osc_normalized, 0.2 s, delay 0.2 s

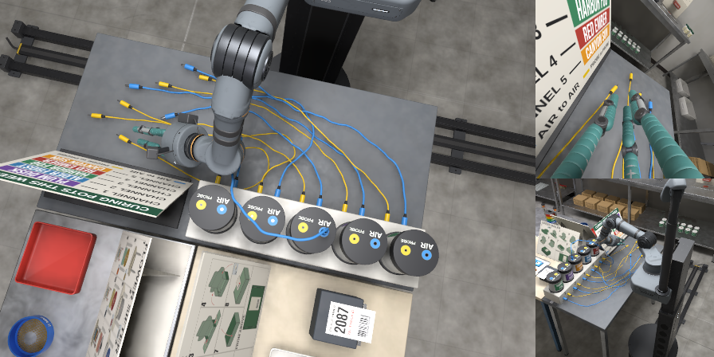R 520 -418 106, -17 -82 -55, -23 -51 83, 25. Base. Camera 769 -69 1058, -20 -1 -98, -19 98 3

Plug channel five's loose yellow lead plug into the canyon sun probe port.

[-0.004, -0.094, -0.140, -0.013, 0.038, 0.039, 0.61, 0.000, 0.000, 0.000]
